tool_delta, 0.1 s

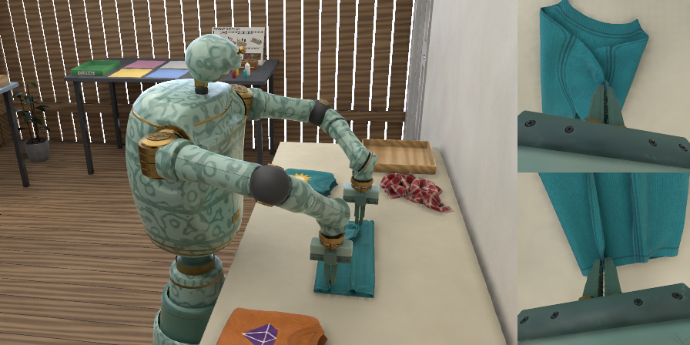R 177 885 1274, 0 100 -1, 98 0 -20, 5. L 306 861 1572, -2 100 1, 98 2 -20, 3. Base. Camera 919, -1 40 92, 100 3 0

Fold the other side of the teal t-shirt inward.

R500504508500500500501 L501510519499500500498
